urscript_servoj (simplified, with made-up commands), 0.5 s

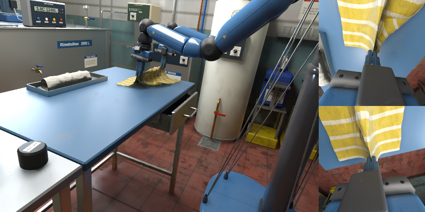R joints -9 37 68 -1 -98 -81, 663 -123 938, 12 0 -99, 99 1 12, 2. L joints -4 35 71 0 -99 -86, 660 175 939, 12 -1 -99, -99 0 -12, 2. Torso joints 720. Base. Camera 136 1099 1194, 37 -85 -37, -90 -43 10
right: servoj([-0.1634, 0.6432, 1.1820, -0.0162, -1.7041, -1.4172])
right: rq_move(248)
left: servoj([-0.0715, 0.6147, 1.2336, -0.0034, -1.7275, -1.4960])
left: rq_move(249)
set_torso([0.720])
set_base([0.000, 0.000, 0.0000])

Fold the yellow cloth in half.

right: servoj([-0.1760, 0.5851, 1.5583, -0.0629, -1.7823, -1.4220])
right: rq_move(255)
left: servoj([-0.0769, 0.5717, 1.5828, -0.0283, -1.7966, -1.5054])
left: rq_move(255)
set_base([0.000, 0.000, -0.0002])
